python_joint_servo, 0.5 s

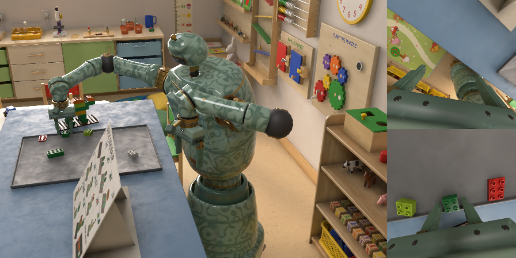R joints 128 62 -116 88 -110 98 -76, 570 -418 28, 0 1 -100, 93 -36 -1, 45. L joints 162 70 -118 131 158 -119 98, 393 299 163, 0 0 -100, 0 -100 0, 110. Torso joints 153. Base. Camera 1141 1389 893, -52 -74 -43, -82 58 0
right.servo_j([2.233, 1.086, -2.026, 1.537, -1.920, 1.713, -1.327])
right.gripper.move(0.045)
left.servo_j([2.831, 1.228, -2.065, 2.287, 2.760, -2.081, 1.718])
left.gripper.move(0.110)
torso.move(0.153)
base.move(0.000, 0.000, 0.000)

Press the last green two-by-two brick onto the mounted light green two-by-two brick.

right.servo_j([2.232, 1.088, -2.026, 1.538, -1.921, 1.712, -1.326])
right.gripper.move(0.000)
